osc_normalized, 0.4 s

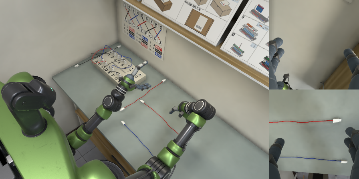R 653 -78 133, 0 14 -99, -1 -99 -14, 123, tips 0 -71 146, 12 69 147, -12 69 147. L 632 172 307, 99 -9 -7, 9 26 96, 122, tips 0 70 145, 12 -69 147, -12 -69 147. Base. Camera 5 -455 1218, 43 49 -76, 75 -66 0

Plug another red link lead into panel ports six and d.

[0.003, -0.001, -0.099, -0.008, -0.031, 0.000, -0.93, 0.000, 0.000, 0.000, 0.000, 0.000, 0.000, 0.000, 0.000, 0.000, 0.092, 0.020, -0.333, 0.413, 0.129, -0.363, -0.93, 0.000, 0.000, 0.000, 0.000, 0.000, 0.000, 0.000, 0.000, 0.000, 0.000, 0.000, 0.000]
